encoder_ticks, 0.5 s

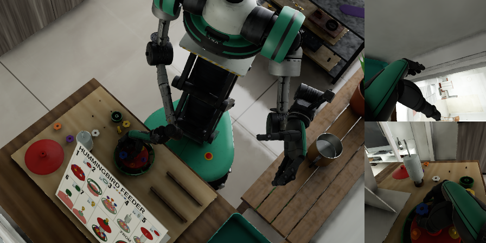R joints 17 -1 -41 75 -48 -97 157, 498 -128 69, 72 -19 -67, -23 -97 2, 21, tips 15 22 124, 15 72 125, 6 43 74, -10 40 66, -21 39 59. L joints 51 23 12 121 24 -88 110, 530 323 673, 83 -55 10, -55 -78 31, 96, tips 15 12 123, 21 -106 124, 4 -106 125, -13 -107 122, -28 -104 102. Torso joints 376. Base. Camera 1011 224 1628, -43 -13 -89, -47 88 10
2245,2032,1580,2901,1497,945,3838,21,15,22,124,15,72,125,6,43,74,-10,40,66,-21,39,59,2625,2310,2185,3419,2321,1048,3301,96,15,12,123,21,-106,124,4,-106,125,-13,-107,122,-28,-104,102,376,0,0,2048

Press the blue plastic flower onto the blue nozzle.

2245,2033,1580,2901,1497,946,3838,17,15,23,124,15,68,125,6,43,74,-10,40,65,-21,39,59,2625,2310,2185,3419,2320,1048,3301,96,15,12,123,21,-106,124,4,-106,125,-13,-107,122,-28,-104,102,376,0,0,2048
